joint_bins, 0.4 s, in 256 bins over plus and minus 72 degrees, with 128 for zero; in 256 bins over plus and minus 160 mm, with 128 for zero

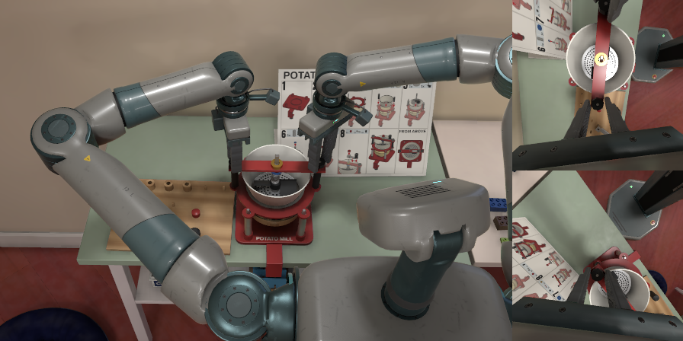R joints 120 5 -109 98 -61 72 38, 518 78 211, 0 0 -100, -71 71 0, 35. L joints 111 54 -97 118 105 -93 -11, 513 278 211, 0 0 -100, -97 -25 0, 35. Torso joints 615. Base. Camera -299 214 1131, 65 1 -76, 3 -100 1

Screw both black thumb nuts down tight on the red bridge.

119 130 140 128 119 139 48 69 133 127 121 128 129 131 212 69 128 128 128 128
